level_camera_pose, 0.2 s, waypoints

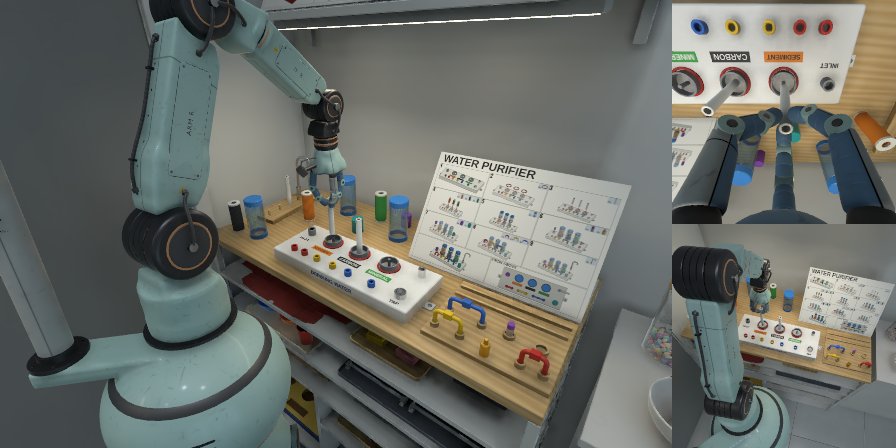R -38 422 902, 1 100 2, -32 -1 95, 9, tips 0 -10 146, 12 6 146, -12 7 147. Base. Camera 591, -3 48 88, 100 5 0
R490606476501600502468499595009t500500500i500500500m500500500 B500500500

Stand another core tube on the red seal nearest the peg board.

R491606476501600501468499595000t500506497i492498497m510494495
